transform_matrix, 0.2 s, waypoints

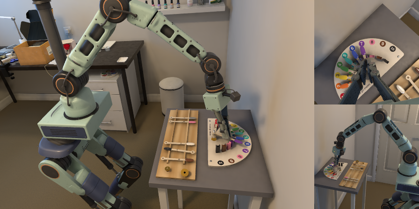R 635 -44 62, 24 -14 -96, -49 -87 0, 6. Base. Camera 549 -745 648, -20 82 -54, 98 17 -10
matrix: 0.839 -0.487 0.241 0.635 -0.467 -0.873 -0.137 -0.044 0.278 0.002 -0.961 0.062; gripper: 0.006
base: 0.000 0.000 0.000

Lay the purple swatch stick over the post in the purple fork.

matrix: 0.831 -0.502 0.238 0.635 -0.482 -0.865 -0.141 -0.044 0.277 0.003 -0.961 0.060; gripper: 0.000
